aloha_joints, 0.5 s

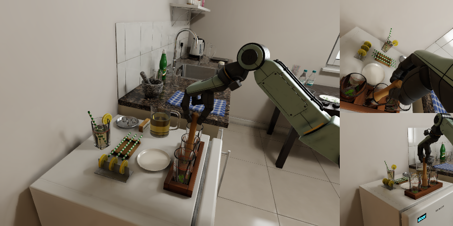R joints 26 -8 131 7 -86 -11, 470 -140 215, 3 -3 -100, 97 -22 3, 14, tips 19 37 148, 30 68 149, 9 73 149, -14 52 68. Torso joints 826. Camera 407 459 527, 22 -87 -45, -95 -29 9
[0.451, -0.132, 2.295, 0.127, -1.496, -0.200, 0.12, 0.019, 0.037, 0.148, 0.030, 0.068, 0.149, 0.009, 0.073, 0.149, -0.014, 0.052, 0.068, 0.826]

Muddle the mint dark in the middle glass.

[0.456, -0.145, 2.297, 0.130, -1.486, -0.206, 0.00, 0.020, 0.062, 0.140, 0.028, 0.058, 0.145, 0.008, 0.059, 0.143, -0.014, 0.052, 0.068, 0.826]
